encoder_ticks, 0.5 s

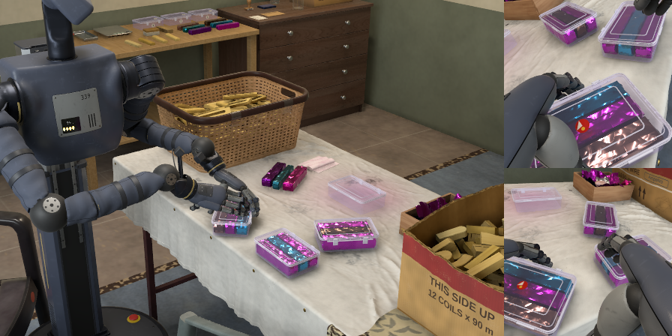R joints 51 -5 -86 88 36 -43 58, 343 304 112, -30 44 -85, 68 72 13, 96, tips 17 -32 111, 21 126 110, 4 126 112, -13 125 110, -29 121 88. L joints -49 8 32 132 29 -45 32, 275 392 37, 30 -25 -92, -73 -68 -6, 96, tips 15 23 116, 21 -114 119, 4 -115 120, -13 -115 117, -28 -112 96. Torso joints 698. Camera 1790 -624 1035, -74 53 -42, 58 81 0
2625,1986,1067,3045,2457,1558,2704,96,17,-32,111,21,126,110,4,126,112,-13,125,110,-29,121,88,1495,2134,2412,3554,2374,1539,2413,96,15,23,116,21,-114,119,4,-115,120,-13,-115,117,-28,-112,96,698

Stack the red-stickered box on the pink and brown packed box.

2677,2034,1058,3198,2336,1451,2780,96,15,-32,110,21,126,110,4,127,112,-13,127,107,-30,123,87,1493,2134,2413,3553,2376,1543,2412,96,15,17,120,21,-112,120,4,-105,125,-13,-105,121,-28,-113,96,698
